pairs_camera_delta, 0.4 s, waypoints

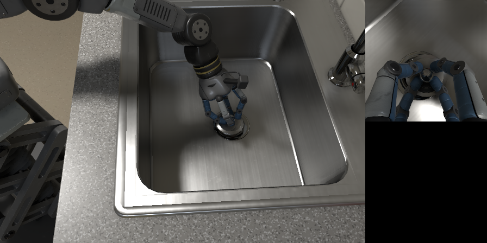R 113 -9 795, 42 78 46, -91 33 26, 18, tips 0 -16 122, 17 0 122, 0 16 122, -16 0 122. Camera 709, 3 -53 -85

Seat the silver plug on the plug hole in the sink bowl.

position x=+6 y=+2 z=+23 rotation rx=+0.3 ry=-1.0 rz=-2.5 grip=-15 thumb thumb_x=+0 thumb_y=+3 thumb_z=-1 index index_x=-4 index_y=+1 index_z=-1 middle middle_x=+0 middle_y=-5 middle_z=-2 ring ring_x=+3 ring_y=+1 ring_z=-1
